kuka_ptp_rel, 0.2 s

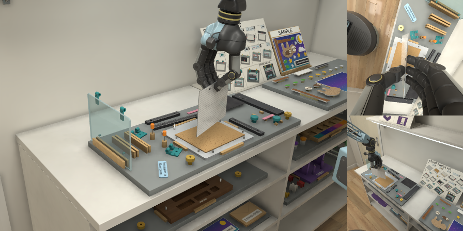R joints -21 18 10 116 -4 39 0, 577 293 1076, 10 7 -99, 83 54 13, 0, tips 0 -10 175, 30 9 177, 0 9 177, -30 9 177. Torso joints 538. Base. Camera -283 802 1439, 83 -37 -43, -39 -92 3

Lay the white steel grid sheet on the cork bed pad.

PTP_REL {A1 -1.04, A2 -0.88, A3 -2.78, A4 3.45, A5 -0.33, A6 -2.46, A7 8.39}
